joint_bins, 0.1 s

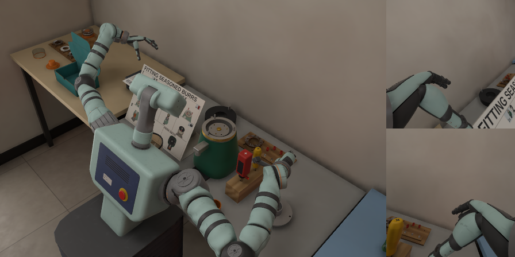R joints 126 139 -96 136 101 -37 58, 466 -358 242, 42 45 -79, 91 -21 37, 61, tips 13 -11 103, 13 89 104, 5 37 62. L joints 42 91 15 66 159 -98 15, 537 483 313, 14 -60 -79, -89 27 -36, 81, tips 13 10 103, 18 -89 104, 3 -89 105. Torso joints 105. Base. Camera -411 -784 1193, 53 53 -66, 71 -70 1

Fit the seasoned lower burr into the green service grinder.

128 128 128 128 128 128 128 193 128 128 128 128 128 128 128 128 128 128 128 128 128 128 128 128 255 128 128 128 128 128 128 128 128 128 128 128 128 128
